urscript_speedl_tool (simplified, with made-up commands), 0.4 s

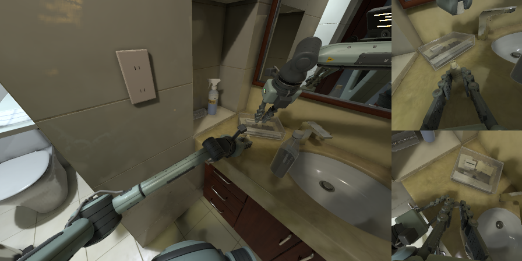R 253 257 433, 5 91 42, 99 0 -11, 15. L 223 387 445, 69 40 61, 66 0 -75, 24. Camera 1116, 0 59 81, 100 0 0

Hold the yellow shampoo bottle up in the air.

right: speedl(in_tool([0.000, 0.000, 0.000, 0.00, 0.00, 0.00]), a=5)
right: rq_move(232)
left: speedl(in_tool([0.113, 0.021, 0.003, -0.30, 0.00, 0.14]), a=5)
left: rq_move(222)
